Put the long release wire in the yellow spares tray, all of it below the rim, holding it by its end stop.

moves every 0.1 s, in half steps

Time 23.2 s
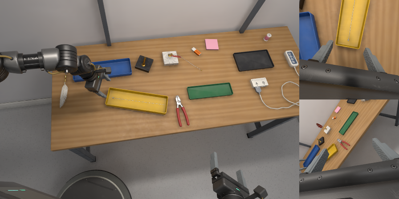C566 R578684272521556580582536454110e566650154 L462730364536593500482507402077e381646343

L497486500
hold
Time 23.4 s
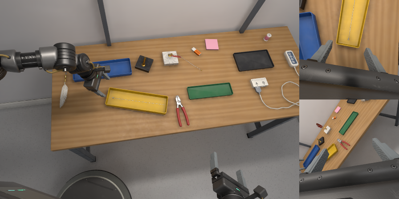C566 R578684272521556580582536454110e566650154 L462727364536593500482506402080e381645343

hold
hold
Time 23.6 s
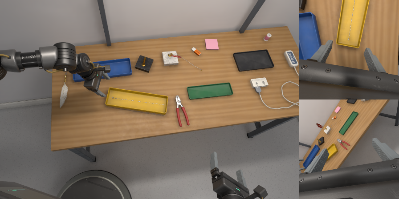C566 R578684272521556580582536454110e566650154 L462727364536593499482506402080e381645343

hold
hold
